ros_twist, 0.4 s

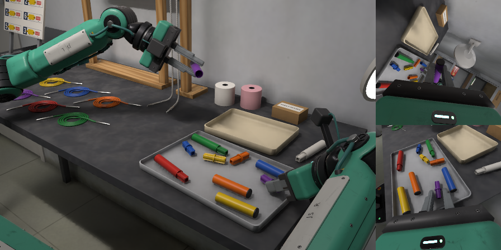R 602 -469 24, 25 74 -62, 95 -32 0, 23. L 702 -193 175, 35 -82 -45, 35 -33 87, 18. Camera 52 -691 435, 70 56 -45, 62 -78 -1

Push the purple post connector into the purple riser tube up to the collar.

right_twist: {linear: {x: -0.001, y: 0.001, z: -0.008}, angular: {x: 0.00, y: 0.00, z: 0.00}}
right_gripper: {position: 0.023}
left_twist: {linear: {x: 0.000, y: 0.000, z: 0.000}, angular: {x: 0.00, y: 0.00, z: 0.00}}
left_gripper: {position: 0.000}
